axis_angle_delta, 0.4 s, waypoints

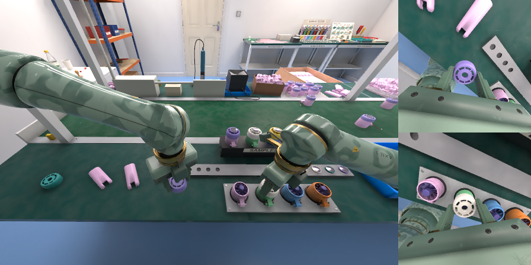R 421 -215 64, 0 0 -100, 56 -83 0, 50. L 422 62 92, -1 -1 -100, 54 -84 0, 50. Base. Head 0 42. Camera 231 0 456, 74 0 -67, 0 -100 0

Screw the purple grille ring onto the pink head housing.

right position: 0.0 0.1 -0.3; rotation: -0.32 0.32 0.89 0.5; gripper: 6.5
left position: 0.0 0.0 0.0; gripper: 4.4
base: 0.0 0.0 0.0
head: 0.9 -0.1
